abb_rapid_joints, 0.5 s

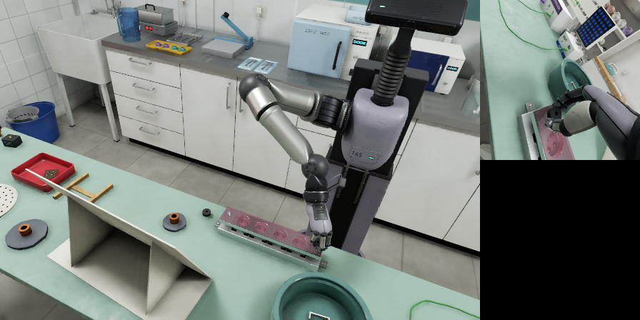R joints 126 47 51 123 74 40 -128, 466 -50 80, 0 0 -100, 85 52 0, 20, tips 13 23 105, 20 55 105, 5 55 105, -8 36 47. Torso joints 728. Base. Camera 1069 -37 765, -73 -31 -61, -42 91 5
MoveAbsJ [125.5,46.8,51.1,122.9,74.1,40.5,-127.7], vmax, fine, tool0;
g_MoveTo 19.7;
Set_thumb [13.4,22.5,104.6];
Set_index [19.7,54.5,105.2];
Set_middle [5.2,55.1,104.9];
Set_ring [-8.4,35.9,47.0];
Set_torso [728.5];
Set_base [0.0,0.0,0.0];

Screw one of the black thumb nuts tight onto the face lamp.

MoveAbsJ [122.8,33.7,56.8,122.3,68.0,70.6,-74.7], vmax, fine, tool0;
g_MoveTo 4.5;
Set_thumb [13.3,32.6,101.6];
Set_index [19.8,50.5,104.1];
Set_middle [5.1,50.4,103.1];
Set_ring [-8.4,35.2,47.1];
